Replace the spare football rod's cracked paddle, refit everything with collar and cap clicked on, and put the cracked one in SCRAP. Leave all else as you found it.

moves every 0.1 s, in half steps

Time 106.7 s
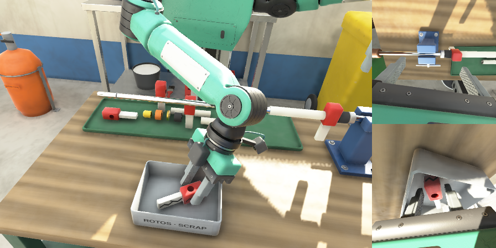C538 R509611330462591482541500409042e475543414 L607551357500600500404500528110e667512428

R497478503
R494456503
R493428504501502499500
R493408510
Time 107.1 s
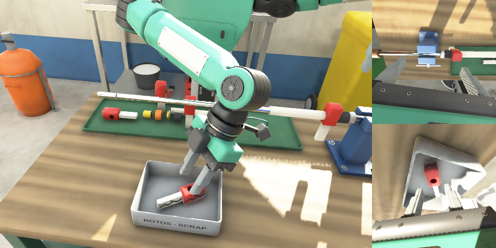C538 R508599330462591483541500409042e473538414 L607551357500600500404500528110e667512428

R484402521501504493500
R472410534503506486500
R453426549503508477500
R445446563506510472500
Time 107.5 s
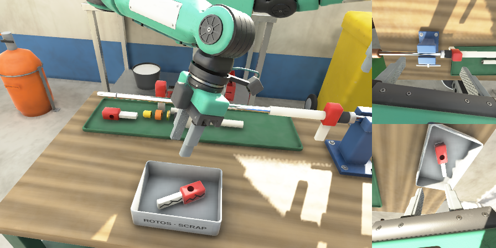C538 R501582339473595486536496407042e456526415 L607551357500600500404500528110e667512428

R436468572507514467500
R435484576507514467500
R435494576507514467500
R436496575507514465500
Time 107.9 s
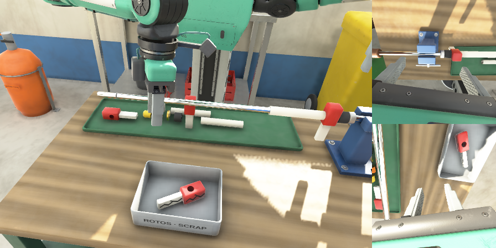C538 R487578355496600491525493403042e425526423 L607551357500600500404500528110e667512428

R435498573507514465500
R433498575509514466500
R435498576509514466500
R435496576507514465500
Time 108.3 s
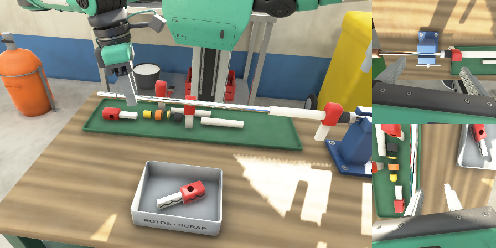C538 R474577371520598495513492401042e400533438 L607551357500600500404500528110e667512428

R433496575507514465500
R433496575509514466500
R435494573507514467500
R435496573507512467500
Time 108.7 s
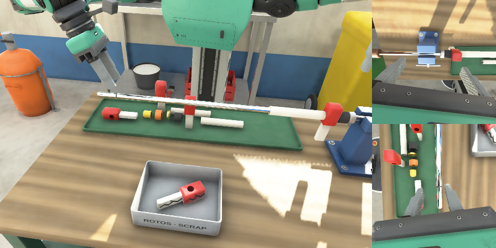C538 R460575386544590495501494400042e381541459 L607551357500600500404500528110e667513428

R436510572507512467500
R438526568507512467500
R449550554506510475500
R463576539504508482500
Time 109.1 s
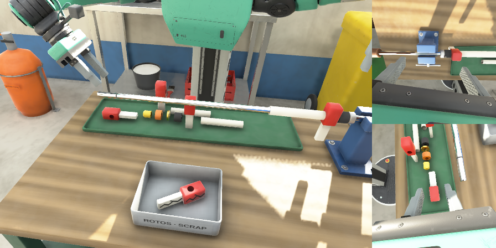C538 R448584400561579494491499400042e370549483 L607551358500600500404500528110e667512428

R480590523503504489500e491530540
R493590510e500526514
R497574503e503524503
R500552503
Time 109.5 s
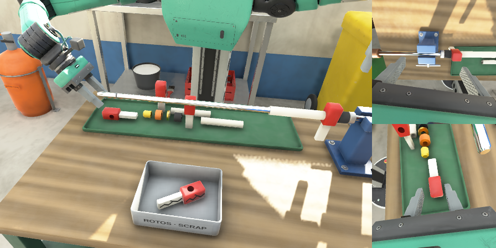C538 R446602402564576494490500400042e369555489 L607551357500600500404500528110e667512428

R500526503
hold
hold
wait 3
R503498500
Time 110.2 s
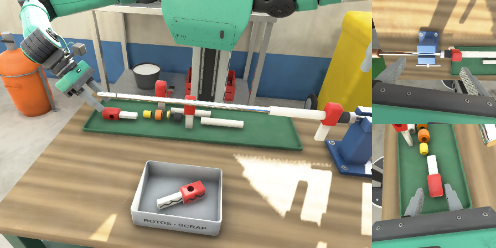C538 R446604402564577494490500400042e370556489 L607551357500600500404500528110e667513428

hold
hold
R499500501
hold
R499508501
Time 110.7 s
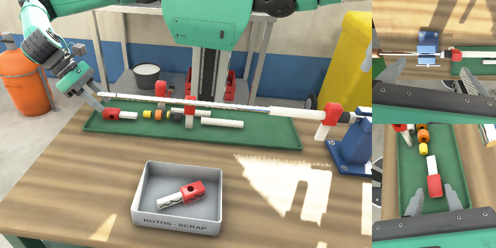C538 R446604401564577494490500400042e370557489 L607551357500600500404500528110e667513428

R500522500
R500532500
R500534500
R499526501
